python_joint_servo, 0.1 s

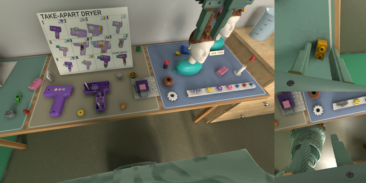R joints 133 52 -103 110 154 -119 97, 438 -243 351, 0 0 -100, 2 -100 0, 39. L joints 80 77 -101 64 120 -72 -103, 406 638 24, 0 1 -100, -95 31 1, 34. Torso joints 285. Base. Head -9 57. Camera 157 -10 546, 53 -8 -84, -15 -99 0
right.servo_j([2.325, 0.902, -1.794, 1.926, 2.693, -2.071, 1.686])
right.gripper.move(0.039)
left.servo_j([1.398, 1.349, -1.762, 1.114, 2.086, -1.260, -1.802])
left.gripper.move(0.034)
torso.move(0.285)
base.move(0.000, 0.000, 0.000)
head.move(-0.150, 1.001)

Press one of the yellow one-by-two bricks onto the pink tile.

left.servo_j([1.394, 1.346, -1.762, 1.111, 2.085, -1.254, -1.804])
